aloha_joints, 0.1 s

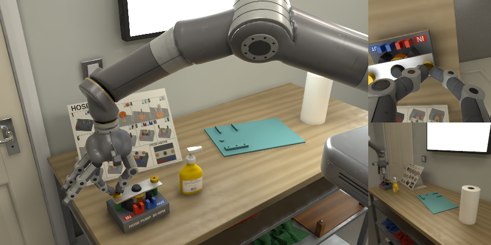R joints -74 63 -36 69 18 70 -68, 456 561 954, 0 0 -100, 11 99 0, 1, tips 0 -14 176, 30 123 159, 0 11 179, -30 122 159. Torso joints 873. Base. Camera -307 716 1535, 80 -38 -46, -44 -90 -1
[-1.295, 1.100, -0.621, 1.206, 0.317, 1.214, -1.191, 0.01, 0.000, -0.014, 0.176, 0.030, 0.123, 0.159, 0.000, 0.011, 0.179, -0.030, 0.122, 0.159, 0.873, 0.000, 0.000, 0.000]

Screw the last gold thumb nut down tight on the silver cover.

[-1.343, 1.135, -0.724, 1.210, 0.414, 1.253, -0.797, 0.00, 0.000, -0.001, 0.170, 0.030, 0.115, 0.165, 0.000, -0.011, 0.168, -0.030, 0.115, 0.165, 0.873, 0.000, 0.000, 0.000]
